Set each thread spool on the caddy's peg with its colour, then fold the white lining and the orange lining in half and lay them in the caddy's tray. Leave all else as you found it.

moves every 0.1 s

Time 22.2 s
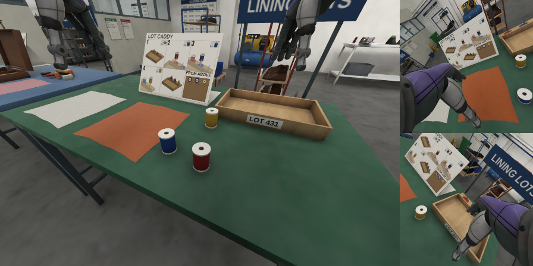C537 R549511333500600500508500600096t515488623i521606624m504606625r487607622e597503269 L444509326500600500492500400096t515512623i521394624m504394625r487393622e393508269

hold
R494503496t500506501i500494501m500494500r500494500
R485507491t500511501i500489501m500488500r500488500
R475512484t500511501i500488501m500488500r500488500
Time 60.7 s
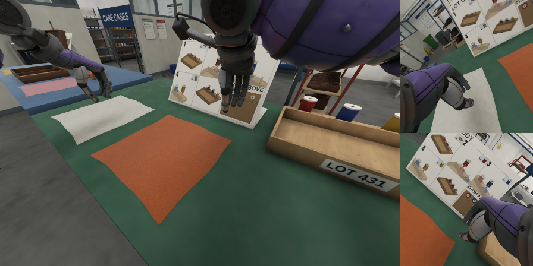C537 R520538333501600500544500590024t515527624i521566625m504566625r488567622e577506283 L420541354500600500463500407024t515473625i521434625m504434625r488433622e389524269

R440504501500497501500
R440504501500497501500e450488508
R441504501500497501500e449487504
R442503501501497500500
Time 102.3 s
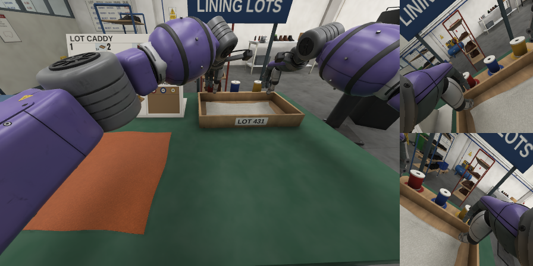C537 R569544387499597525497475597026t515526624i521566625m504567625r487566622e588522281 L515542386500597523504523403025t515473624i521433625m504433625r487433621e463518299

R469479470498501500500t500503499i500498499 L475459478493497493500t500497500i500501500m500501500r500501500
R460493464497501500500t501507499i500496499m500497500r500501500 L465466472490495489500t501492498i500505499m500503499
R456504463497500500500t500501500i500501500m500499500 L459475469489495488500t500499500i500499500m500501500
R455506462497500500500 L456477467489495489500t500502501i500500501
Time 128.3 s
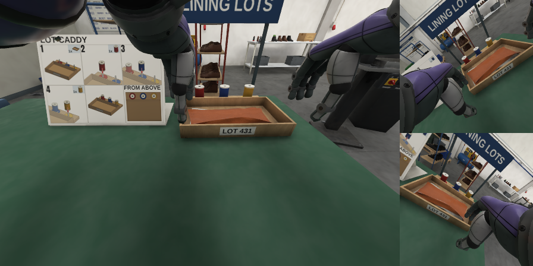C537 R552527310500599510503490599059t515510624i521584625m504584625r487585621e614512253 L494527309500599510498510401060t515491624i521416625m504416625r487415622e420501287

hold
R496502511501499500500t500507500i500495500m500495500r500495500
R492505521
R490508528502499500500i500495500m500495500r500495500
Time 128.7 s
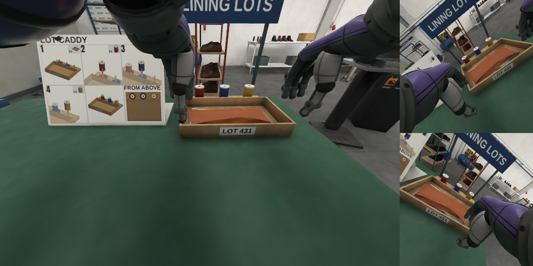C537 R550527314500599511502489599052t515514624i521581625m504581625r487582621e613513255 L494526309500599510498510401060t515491624i521416625m504416625r487415622e420501287

R490508529503499500500t500504500i500495500m500495500r500495500
R490508530503498500500t500503500i500495500m500495500r500495500
R489508530503498500500t500503500i500495500m500495500r500495500
R489508530503499500500t500503500i500495500m500495500r500495500
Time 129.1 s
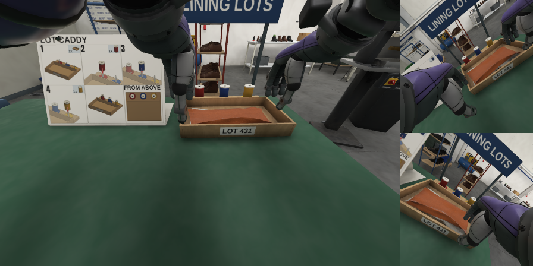C537 R546531327500599514500486599042t515518624i521575625m504575625r487576621e609514262 L494527309500599510498510401060t515491624i521416625m504416625r487415622e420501287

R489508530503499500500t500503500i500495500m500495500r500495500
R489508530503499500500t500503500i500495500m500495500r500495500
R490509528503499500500t500503500i500495500m500495500r500495500
R489510527503498500500t500504500i500495500m500495500r500495500
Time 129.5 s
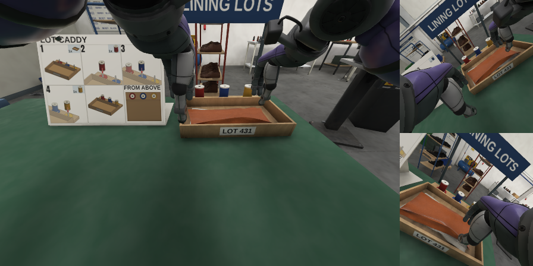C537 R541535340500598518498482598031t515522624i521568625m504568625r487569621e603516269 L494527309500599510498510401060t515491624i521416625m504416625r487415622e420501287

R488512524i500495500m500495500r500495500
R487515521t500504500i500495500m500495500r500495500e488503512
R487516518501500500500t500504500i500495500m500495500r500495500
R486518517t500504500i500495500m500495500r500495500
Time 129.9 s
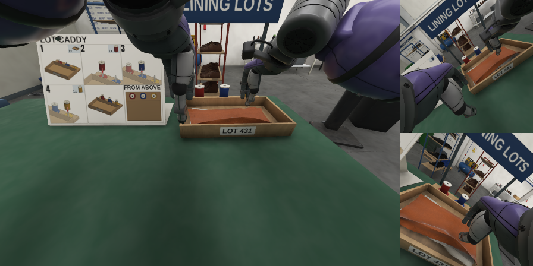C537 R536541349500598519497481598021t515526624i521562625m504562625r487563622e598518274 L494526309500599510498510401060t515491624i521416625m504416625r487415622e420501287

R486519515t500504500i500495500m500495500r500495500
R487519513t500504500i500495500m500495500r500495500
R488519511t500504500i500494500m500495500r500495500
R491518508t500504500i500494500m500494500r500495500
